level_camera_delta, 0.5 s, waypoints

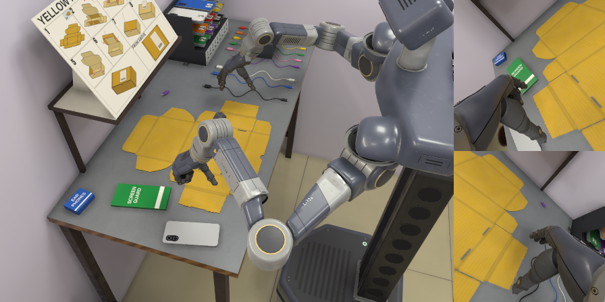R 20 903 1174, 17 98 -5, -94 17 28, 96, tips 15 -12 123, 21 106 124, 4 106 125, -13 107 122, -28 104 102. L -110 903 743, 17 98 -5, 94 -17 -28, 72, tips 15 12 123, 16 -105 124, 6 -43 74, -10 -40 67, -21 -39 61. Base. Camera 1005, -1 73 69, 100 2 0

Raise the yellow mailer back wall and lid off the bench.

R499501500501500500476i495500500m502438453r502433448l507435462 L499500500501501500499t500500500i500500500m500500500r500500499l501500500 B500500500
